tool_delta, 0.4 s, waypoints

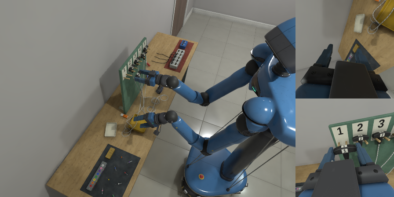R -32 869 895, -90 15 40, 40 -1 92, 64. L -28 1053 661, -85 51 14, 50 86 -10, 68. Base. Camera 2044, 2 78 63, 100 -3 0

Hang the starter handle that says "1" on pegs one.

R500489525500500500491 L500499500500500500500 B500500500
